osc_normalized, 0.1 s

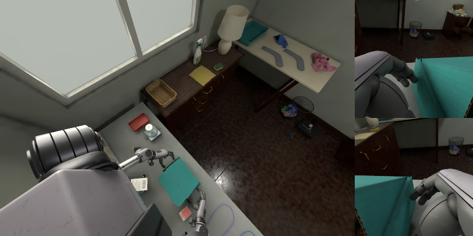R 184 -144 70, -1 66 -75, 100 -6 -6, 75, tips 16 1 124, 24 90 126, 5 93 125, -11 40 66, -27 38 60. L 183 131 69, -1 -66 -75, -100 -6 7, 75, tips 15 -1 124, 24 -89 126, 5 -93 125, -11 -40 66, -27 -38 59. Base. Camera 198 46 1011, 26 31 -91, 77 -64 0

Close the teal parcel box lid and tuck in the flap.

[-0.001, -0.013, 0.009, 0.000, 0.000, 0.000, -0.57, 0.000, 0.000, 0.000, -0.002, 0.010, -0.001, 0.000, 0.000, 0.000, 0.000, 0.000, 0.000, 0.000, 0.000, 0.000, 0.001, 0.012, 0.008, 0.000, 0.000, 0.000, -0.58, 0.000, 0.000, 0.000, 0.000, -0.013, 0.001, 0.000, 0.000, 0.000, 0.000, 0.000, 0.000, 0.000, 0.000, 0.000, 0.000, 0.000, 0.000]
